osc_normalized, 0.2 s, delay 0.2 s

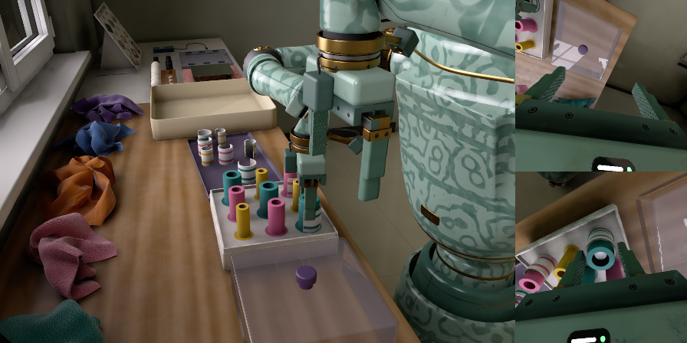R 450 -12 94, 0 0 -100, 32 95 -1, 53. L 528 229 309, 0 0 -100, 0 100 0, 110. Base. Camera 774 638 552, -29 -83 -47, -94 34 -2

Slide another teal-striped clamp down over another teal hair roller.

[0.022, -0.168, 0.075, 0.000, -0.002, -0.173, 0.03, 0.000, 0.000, 0.000, 0.000, 0.000, 0.000, -1.00, 0.000, 0.000, 0.000]
